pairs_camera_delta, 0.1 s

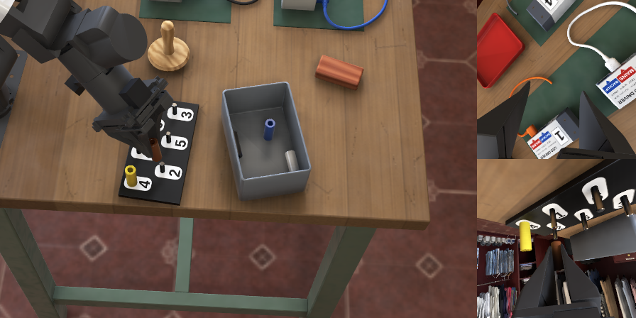R -125 -16 1120, 57 69 45, 54 -73 42, 14. L -40 -628 1400, 44 54 72, -79 62 2, 75. Camera 1866, 5 -47 -88

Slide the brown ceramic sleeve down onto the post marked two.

R: position x=+2 y=+0 z=-1 rotation rx=-0.1 ry=+0.4 rz=-0.2 grip=-6 | L: position x=+0 y=+0 z=+0
